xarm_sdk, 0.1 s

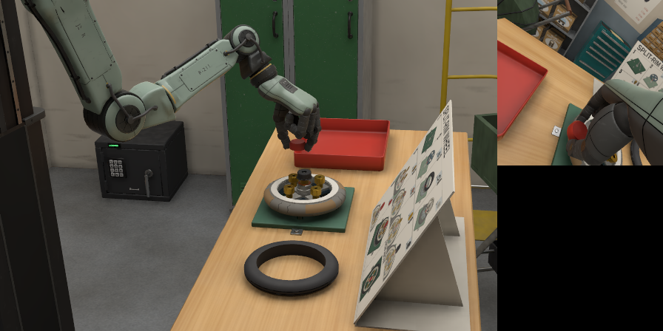R 376 449 113, 0 -1 -100, 100 6 0, 18, tips 20 30 148, 21 79 150, 8 54 75, -14 51 67. Camera 1049 -1080 804, -42 81 -41, 89 45 -5
arm.set_servo_cartesian([376.3, 448.8, 113.3, 180.0, 0.4, 93.4])
arm.set_gripper_position(133)
arm.move_thumb(20.4, 29.7, 148.4)
arm.move_index(20.6, 79.4, 149.9)
arm.move_middle(8.1, 54.3, 75.4)
arm.move_ring(-14.2, 51.4, 66.8)

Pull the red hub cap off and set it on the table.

arm.set_servo_cartesian([358.6, 477.6, 77.8, 180.2, 0.2, 86.5])
arm.set_gripper_position(21)
arm.move_thumb(21.4, 45.3, 144.9)
arm.move_index(22.4, 63.9, 145.9)
arm.move_middle(8.1, 54.0, 75.6)
arm.move_ring(-13.7, 51.2, 67.0)
